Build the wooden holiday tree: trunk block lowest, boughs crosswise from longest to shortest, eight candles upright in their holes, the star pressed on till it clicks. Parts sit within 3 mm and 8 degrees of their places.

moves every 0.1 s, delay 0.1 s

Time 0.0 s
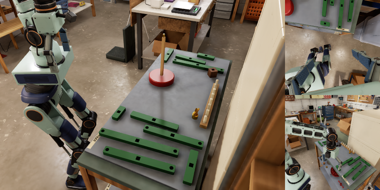C540 R425597420500600500501500400138e367511484

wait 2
Re506499505
Re510498509
Re510499508
Re508499506
Re508499506
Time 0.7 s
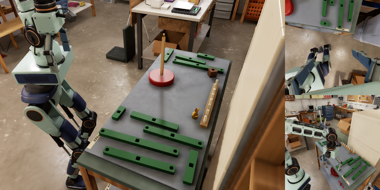C540 R425597420500600500501500400138e371510487

hold
Re507500505
hold
Re508500505
hold
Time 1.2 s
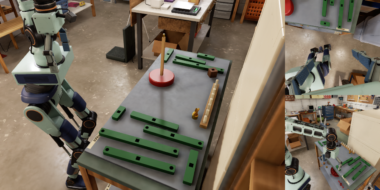C540 R425597420500600500501500400138e375510489

Re508500505
R500500500
Re507500505
hold
Re508500505
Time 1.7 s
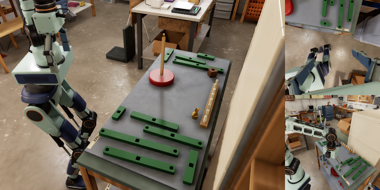C540 R425597420500600500501500400138e378510492

hold
Re508500505
hold
Re509501505
hold
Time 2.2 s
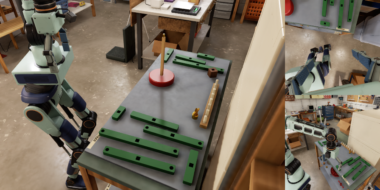C540 R425597420500600500501500400138e382510494

Re510501505
Re511501506
Re511501506
R502501503500500500460e510502508
R506503511500499499460
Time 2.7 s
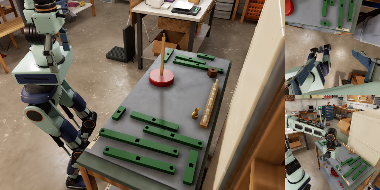C540 R425597420500600500501500400138e387511498

R513505521500498498460
R519507530500497498460
R524509537500496497460
R527510542500496496460e501507530
R528510544501496496460e500507529
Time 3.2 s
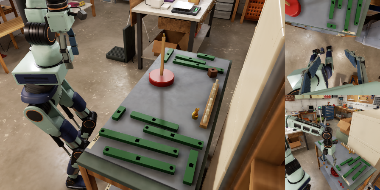C540 R435601435504600500506500400081e388513510

R529511545501496496470e496507525
R529511545501495496500e493507522
R528511545501495496500e494507520
R529511546501496496500e497509521
R530511546501496496500e497508519
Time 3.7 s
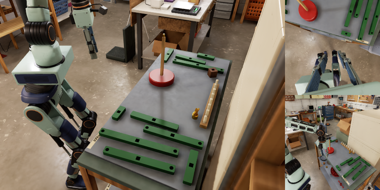C540 R450607459510599501514500401044e386518523

R529511545501495496500e495506513
R529511545502495496500e495504509
R529510545502495496500e496503507
R529510545502496495500e497502505
R529510545502496495500e500502504
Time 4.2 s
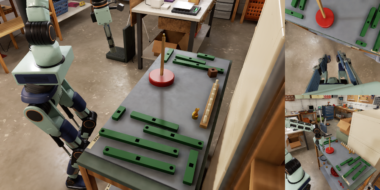C540 R466613484516599503522500403044e384521529

R529510545502495496500e503502503
R530510545501495496500e506503503
R530510545502495495500e508504505
R530510546502496495500
R530510545502496496500
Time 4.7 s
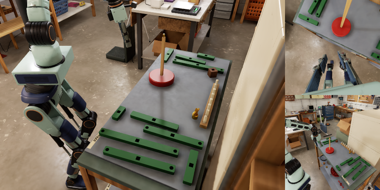C540 R481619509522597507530500405044e388523533

R530510546502495496500
R530510546502495495500
R530509545502496495500e514514516
R530509545502495495500e516516518
R530510545502495495500
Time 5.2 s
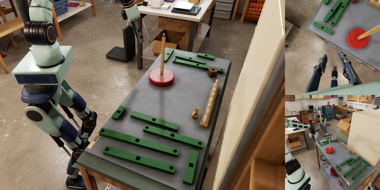C540 R497625534527596511538500407044e397531542

R530510545503495496500
R531509546503495496500
R531509545502496495500
R531509546502496495500
R530509546503495496500
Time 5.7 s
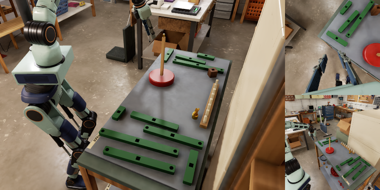C540 R512632558532593516546500411044e407542551

R530509545503495496500
R530509545503495496500
R530509546503495495500
R530509544503496495500
R527508541503496496500
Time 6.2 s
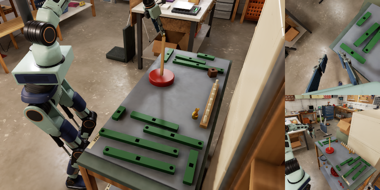C540 R528638583536591522553500415044e419557556

R523506534502496497500
R518504527502497497500
R512501518502498497500
R508499510
hold
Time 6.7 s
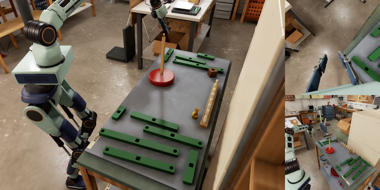C540 R537641598538589526557500418044e427567557

hold
hold
hold
hold
hold
R500496500e501496499
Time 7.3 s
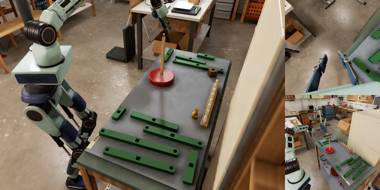C540 R537641598538588527557500418044e427567557

R500489500e501488499
R501481500e500482500
R500479500e500479500
R500483500e500481500
R500489500e500489501
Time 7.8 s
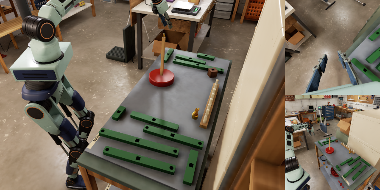C540 R537633598538588527557500418044e427558556

hold
hold
hold
hold
hold
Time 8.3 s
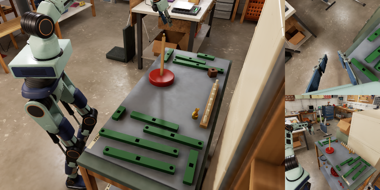C540 R537631598538588527557500418044e427557556

B502499496
B506497485
B513493469
B520489454
B525485442
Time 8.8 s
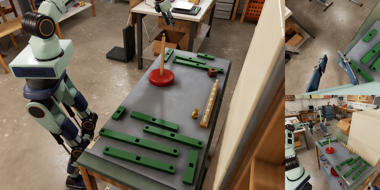C540 R547631586540588524552499415044e437557549

B528483434
B528483431
B528484432
B526485437
B523486445
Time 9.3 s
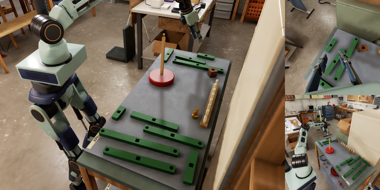C540 R581631530545588514530500404044e465557521

B518489457
B511494473
B504498489
R499500502
hold
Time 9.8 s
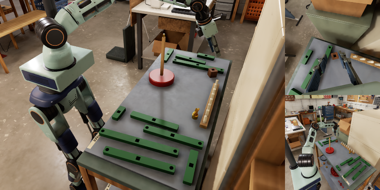C540 R592631502546588509519500402044e473557509

hold
hold
hold
R492494497500498500500
R483487493500496500500
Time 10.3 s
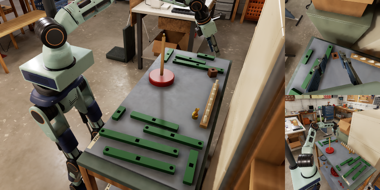C540 R590630501546588509520500402044e472555510

R474479490500495500500
R468475488500494500500
R463472486500492501500
R458470483500491501500
R457470482499491501500
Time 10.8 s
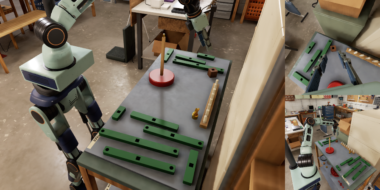C540 R572617494545588516532500405044e459535509

R457472483499491501500
R456473482500491501500
R455475480500492502500
R454479478499492502500
R454485478499491501500
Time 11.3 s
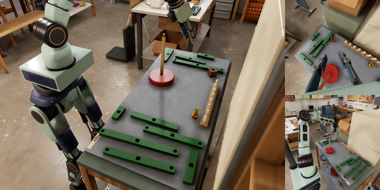C540 R548603484542588522547500412044e441516500

R458502478500493501500
R466520478500496502500
R484537484500499502500
R503547493500503501500
R521547502499506501500
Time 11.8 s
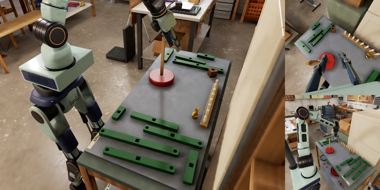C540 R536615475540588525551501414044e439513495

R532540510499508500500e535527517
R539533515500509500500e533529518
R542527518500509500500e531532519
R545523520500508499500
R547520523500508499500
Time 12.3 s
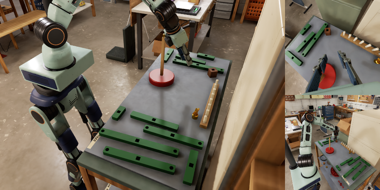C540 R556633483542589518538501408044e457530505

R548518523500509499500
R548518523500508498500
R547518523500508498500
R545518522500508498500
R540518520500507498500
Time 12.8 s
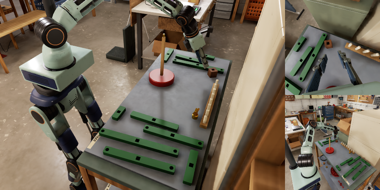C540 R581644494544589511524500403044e470553511

R533516517501505499500
R523512511501503499500
R514509506500502498500
R507504503
hold
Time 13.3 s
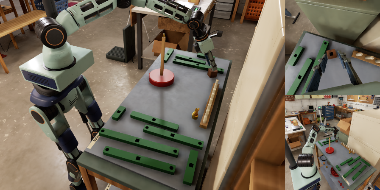C540 R591651500546589508518500402044e476565510

R501499501
hold
hold
hold
hold
R505507503
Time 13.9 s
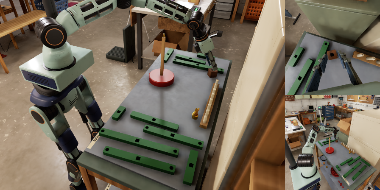C540 R592651500546588508518500402044e476565510

R509515505
R507521503
R503520501
R501517500
R500515501
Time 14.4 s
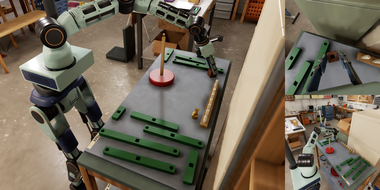C540 R594659501546588508518500402044e479573509

R500509500
hold
R500499500
R500499501500500500487
R500500501
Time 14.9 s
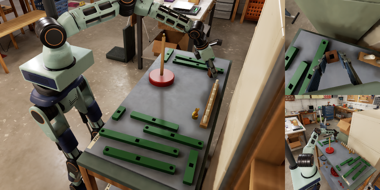C540 R594663501546588508518500402044e479574509

hold
hold
R500499499
R500492499
R499483499500500500490
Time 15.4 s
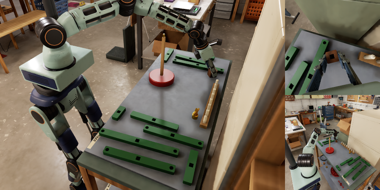C540 R594662501546588508518500402039e479573509

R494473497
R488466492
R481460485
R475459480
R473459478500501501500
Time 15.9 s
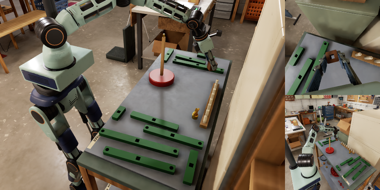C540 R588645496547588509518500402039e472557511

R472459478
R472459477499501501500
R471459477e476464495
R471459478500501501500e476465493
R472459478e476469492
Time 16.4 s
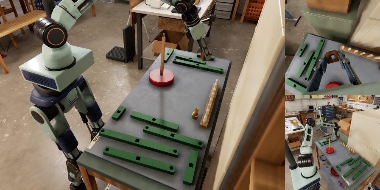C540 R573622484547588508517500401039e459536509

R473460478500501501500
R472459477
R472458477499501501500
R472459477
R472458477500501501500
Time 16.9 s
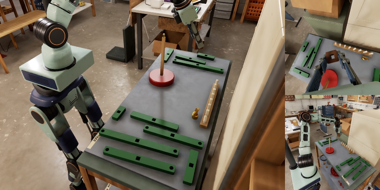C540 R558600472547588507515500401039e445521504

R473460478
R475463480500501501500
R479470483
R485477487499501500500
R490484491
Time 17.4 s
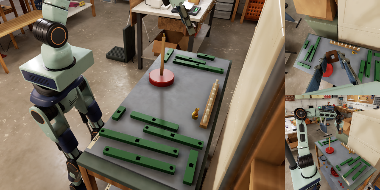C540 R544581462547588507514501401039e434513498

R495491495
hold
hold
hold
hold
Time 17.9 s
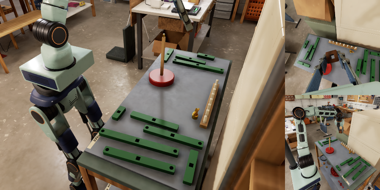C540 R542578460547588506513500401039e433512498

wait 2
R499499502
R496496504500501501500
R493493506e490495498
R491491508500502501500e484492495
R489489509500503501500e481491494
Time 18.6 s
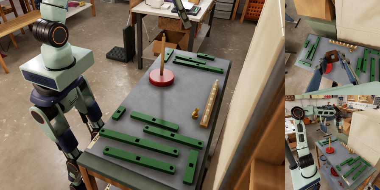C540 R540575463546589505511500401039e428510497

R488487510499503501500e479491493
R487487510499503501500e477490490
R486487509500504500500e476490486
R486488508501505500500e476490482
R487490507500505501500e479491479
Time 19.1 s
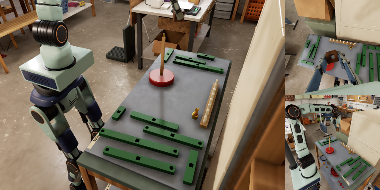C540 R533568467546589501504499400039e416505491

R489493506500505501500e482492476
R491495505501505500500e485492474
R494497504501505500500e489493472
R497500504500504500500e494495471
R500504505500504500500e498497472
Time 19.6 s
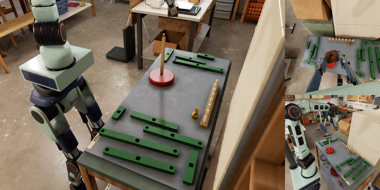C540 R528566470546589497494499400039e409501477

R502507506501503500500e502498472
R504508506501503500500e505499475
R505509507500503500500e507500479
R506509508500502499500e508501482
R507512511500501499500e511501483
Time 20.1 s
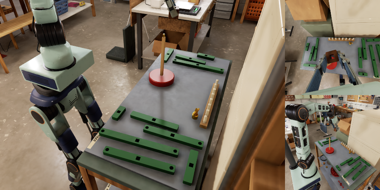C540 R530570473546589495489500401039e412501464

R507511507
R504507506500501500500
R503505505
R502503503
hold
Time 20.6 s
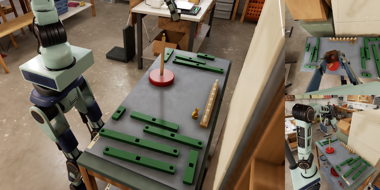C540 R533574476546588494487500401039e416501459

hold
hold
hold
R498503506500502500500
R495507512500505500500
